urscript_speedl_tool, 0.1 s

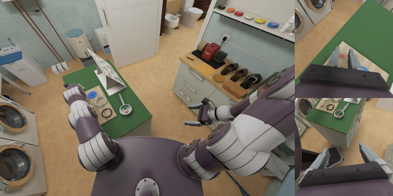R 235 576 264, -61 73 30, 40 -5 92, 94. L -631 799 563, -59 75 31, 46 0 89, 29. Base. Camera 868, 0 83 55, 100 0 0

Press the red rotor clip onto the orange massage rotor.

speedl(in_tool([0.000, 0.000, 0.000, 0.00, 0.00, 0.00]), a=5) # right
rq_move(0) # right
speedl(in_tool([0.000, 0.000, 0.000, 0.00, 0.00, 0.00]), a=5) # left
rq_move(177) # left
set_base([0.000, 0.000, 0.00])
